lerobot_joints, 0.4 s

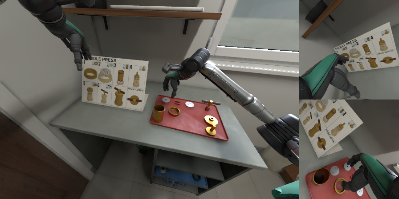R joints 63 52 -39 111 -126 87 -145, 557 -220 157, 0 0 -100, 99 11 0, 55, tips 15 12 124, 24 82 125, 6 83 125, -10 40 65, -22 39 59. L joints 103 35 -60 90 63 -98 46, 589 138 318, 0 0 -100, -100 0 0, 96, tips 15 12 123, 21 -106 124, 4 -106 125, -13 -107 122, -28 -104 102. Torso joints 212. Base. Camera 161 -19 452, 76 -18 -63, -21 -98 3
{"right_j1.pos": 63.4, "right_j2.pos": 51.9, "right_j3.pos": -38.5, "right_j4.pos": 110.8, "right_j5.pos": -126.2, "right_j6.pos": 86.8, "right_j7.pos": -145.4, "right_grip.pos": 58, "right_thumb_x.pos": 15.2, "right_thumb_y.pos": 12.2, "right_thumb_z.pos": 124.2, "right_index_x.pos": 23.8, "right_index_y.pos": 81.8, "right_index_z.pos": 125.4, "right_middle_x.pos": 6.4, "right_middle_y.pos": 83.1, "right_middle_z.pos": 125.1, "right_ring_x.pos": -9.8, "right_ring_y.pos": 40.2, "right_ring_z.pos": 65.4, "right_little_x.pos": -21.7, "right_little_y.pos": 39.0, "right_little_z.pos": 59.0, "left_j1.pos": 103.2, "left_j2.pos": 35.5, "left_j3.pos": -60.3, "left_j4.pos": 90.5, "left_j5.pos": 63.3, "left_j6.pos": -98.2, "left_j7.pos": 46.0, "left_grip.pos": 100, "left_thumb_x.pos": 15.1, "left_thumb_y.pos": 12.0, "left_thumb_z.pos": 123.1, "left_index_x.pos": 21.1, "left_index_y.pos": -105.7, "left_index_z.pos": 124.2, "left_middle_x.pos": 4.0, "left_middle_y.pos": -106.2, "left_middle_z.pos": 125.3, "left_ring_x.pos": -12.5, "left_ring_y.pos": -106.9, "left_ring_z.pos": 121.5, "left_little_x.pos": -28.1, "left_little_y.pos": -104.4, "left_little_z.pos": 102.2, "t1.pos": 211.9, "forward.pos": 0.0, "left.pos": 0.0, "turn_left.pos": 0.0}

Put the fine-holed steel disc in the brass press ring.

{"right_j1.pos": 57.5, "right_j2.pos": 47.4, "right_j3.pos": -43.2, "right_j4.pos": 102.9, "right_j5.pos": -133.4, "right_j6.pos": 75.0, "right_j7.pos": -149.3, "right_grip.pos": 60, "right_thumb_x.pos": 15.3, "right_thumb_y.pos": 10.1, "right_thumb_z.pos": 124.3, "right_index_x.pos": 23.8, "right_index_y.pos": 82.5, "right_index_z.pos": 125.6, "right_middle_x.pos": 6.5, "right_middle_y.pos": 82.8, "right_middle_z.pos": 125.1, "right_ring_x.pos": -9.8, "right_ring_y.pos": 40.3, "right_ring_z.pos": 66.8, "right_little_x.pos": -21.5, "right_little_y.pos": 38.9, "right_little_z.pos": 59.1, "left_j1.pos": 103.3, "left_j2.pos": 35.5, "left_j3.pos": -60.3, "left_j4.pos": 90.5, "left_j5.pos": 63.4, "left_j6.pos": -98.3, "left_j7.pos": 46.0, "left_grip.pos": 100, "left_thumb_x.pos": 15.1, "left_thumb_y.pos": 12.0, "left_thumb_z.pos": 123.1, "left_index_x.pos": 21.1, "left_index_y.pos": -105.7, "left_index_z.pos": 124.2, "left_middle_x.pos": 4.0, "left_middle_y.pos": -106.2, "left_middle_z.pos": 125.3, "left_ring_x.pos": -12.5, "left_ring_y.pos": -106.9, "left_ring_z.pos": 121.5, "left_little_x.pos": -28.1, "left_little_y.pos": -104.4, "left_little_z.pos": 102.2, "t1.pos": 211.4, "forward.pos": 0.1, "left.pos": 0.1, "turn_left.pos": 0.0}
